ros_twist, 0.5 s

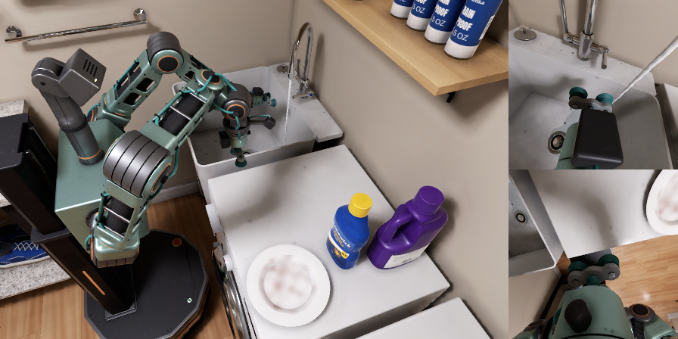R 438 -134 1078, 0 0 -100, 0 -100 0, 40. L 700 272 926, 93 14 -33, 14 -99 -1, 40. Camera 269 -752 1755, 22 62 -75, 94 -33 0

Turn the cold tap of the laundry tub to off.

right_twist: {linear: {x: 0.000, y: 0.000, z: 0.000}, angular: {x: 0.00, y: 0.00, z: 0.00}}
right_gripper: {position: 0.040}
left_twist: {linear: {x: 0.137, y: 0.032, z: -0.069}, angular: {x: 0.02, y: -0.13, z: 0.05}}
left_gripper: {position: 0.040}
